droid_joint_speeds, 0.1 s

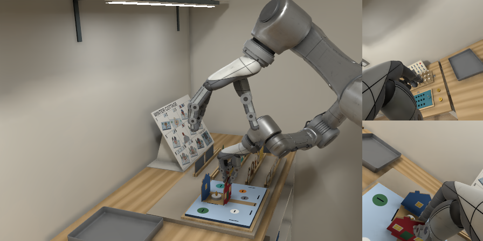R joints 20 30 -45 112 -4 -89 72, 591 -195 912, 8 -2 -100, 94 -33 9, 0, tips 17 39 134, 18 56 136, 7 48 72, -11 45 64. L joints 56 66 -35 133 61 -96 68, 589 252 1248, 0 0 -100, -100 0 0, 104, tips 9 10 133, 25 -112 135, 6 -113 135, -11 -113 131. Torso joints 850. Base. Camera 574 996 1465, 14 -95 -27, -99 -13 -3

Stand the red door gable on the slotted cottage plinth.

[0.00, 0.00, 0.00, 0.00, 0.00, 0.00, 0.00, 1.00, -0.003, -0.008, -0.010, 0.000, 0.000, 0.000, 0.000, 0.000, 0.000, 0.000, 0.000, 0.000, 0.00, 0.00, 0.00, 0.00, 0.00, 0.00, 0.00, 0.00, 0.000, 0.000, 0.000, 0.000, 0.000, 0.000, 0.000, 0.000, 0.000, 0.000, 0.000, 0.000, 0.000, 0.000, 0.000, 0.00]
